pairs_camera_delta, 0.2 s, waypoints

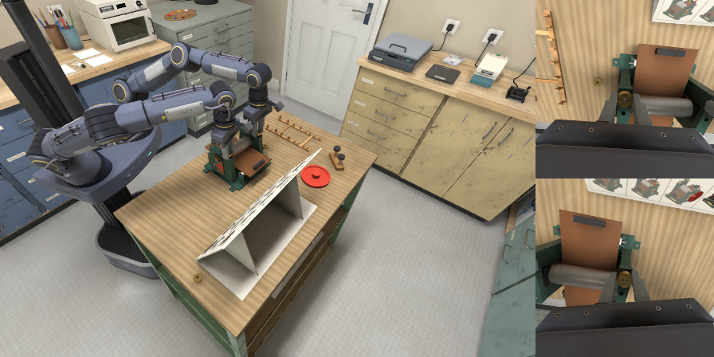R -140 -90 921, -3 67 74, -40 67 -63, 23. L -39 -183 1010, -4 67 74, -63 56 -54, 25. Base. Camera 777, 4 -67 -74

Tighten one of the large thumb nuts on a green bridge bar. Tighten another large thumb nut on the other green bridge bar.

R: position x=-3 y=-1 z=+2 rotation rx=-0.8 ry=+18.1 rz=+20.7 grip=-9 | L: position x=+1 y=+1 z=-1 rotation rx=-1.7 ry=+18.6 rz=+20.2 grip=-9 | base forward=+0 left=+0 turn_left=+0.0
